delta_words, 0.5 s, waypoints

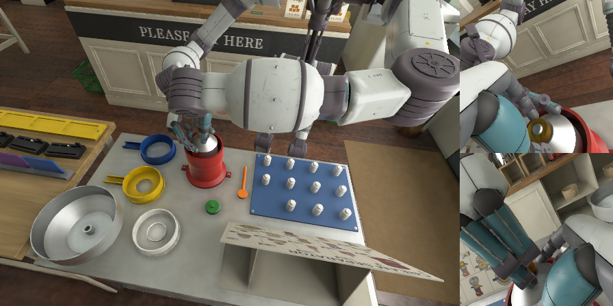R -77 542 509, 75 50 -43, -49 -1 -87, 49, tips 25 11 153, 24 107 155, 9 55 79. L -72 500 501, 2 100 -1, 19 -2 -98, 22, tips 22 -29 153, 22 -88 155, 9 -55 92. Camera 712, 2 77 64, 100 -3 0

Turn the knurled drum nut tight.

R right 1 down 5 ccw 1 close 15t495507500i499492500m500500501 L up 1 ccw 48 tipleft 1 close 1t500501500i500500500m500500500
